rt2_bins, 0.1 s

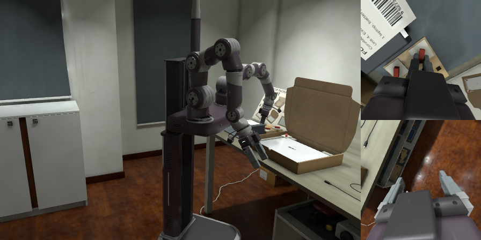R 369 -252 160, 56 -5 -82, -8 -100 1, 93. L 179 662 52, -21 -1 -98, -9 100 1, 14. Base. Camera 596 -1422 662, -44 85 -27, 89 46 1

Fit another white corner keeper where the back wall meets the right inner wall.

0 128 128 128 128 128 128 2 128 128 128 127 128 128 247 128 128 128
